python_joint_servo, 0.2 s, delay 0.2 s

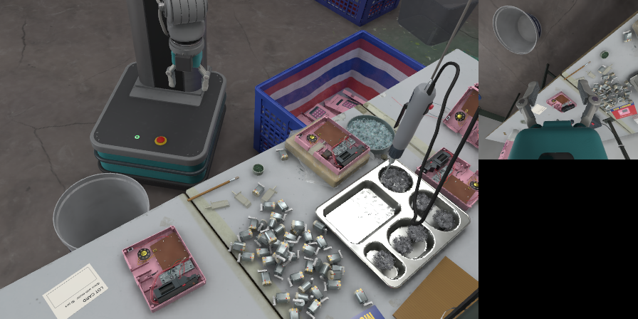R joints -27 78 78 0 -90 25, 615 291 942, 0 0 -100, -4 100 -1, 59. Torso joints 637. Camera 1332 491 1570, -64 -7 -76, -16 99 5
arm.servo_j([-0.478, 0.078, 0.078, -0.006, -1.570, 0.438])
arm.gripper.move(0.059)
torso.move(0.637)

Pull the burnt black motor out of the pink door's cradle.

arm.servo_j([-0.617, 0.097, 0.097, -0.049, -1.567, 0.360])
arm.gripper.move(0.030)
